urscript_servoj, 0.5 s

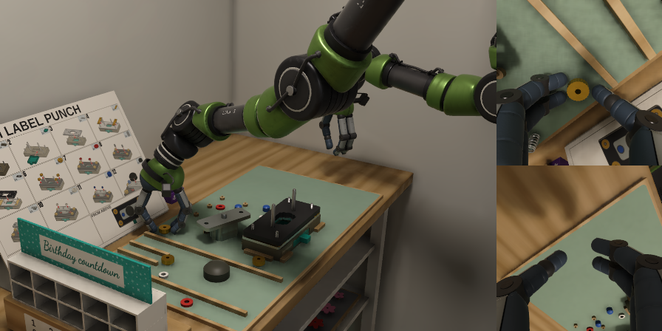R joints 14 -11 108 -12 -58 -161, 443 -331 112, 0 0 -100, -86 50 0, 27, tips 0 -23 145, 12 22 146, -12 22 146. L joints -17 28 44 -41 -55 -104, 635 113 27, 0 0 -100, 77 64 0, 27, tips 0 23 146, 12 -21 146, -12 -22 146. Torso joints 786. Base. Camera -110 1019 630, 48 -80 -37, -85 -52 2
servoj([0.2427, -0.1964, 1.8845, -0.2139, -1.0172, -2.8076]) # right
rq_move(200) # right
set_thumb([0.000, -0.023, 0.145]) # right
set_index([0.012, 0.022, 0.146]) # right
set_middle([-0.012, 0.022, 0.146]) # right
servoj([-0.2972, 0.4832, 0.7688, -0.7199, -0.9560, -1.8102]) # left
rq_move(200) # left
set_thumb([0.000, 0.023, 0.146]) # left
set_index([0.012, -0.021, 0.146]) # left
set_middle([-0.012, -0.022, 0.146]) # left
set_torso([0.786])
set_base([0.000, 0.000, 0.0000])

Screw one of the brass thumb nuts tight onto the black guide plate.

rq_move(199) # right
servoj([-0.2973, 0.4849, 0.7637, -0.7216, -0.9530, -1.8072]) # left
rq_move(230) # left
set_thumb([0.000, 0.014, 0.146]) # left
set_index([0.012, -0.014, 0.146]) # left
set_middle([-0.012, -0.016, 0.146]) # left
set_base([0.000, 0.000, 0.0001])
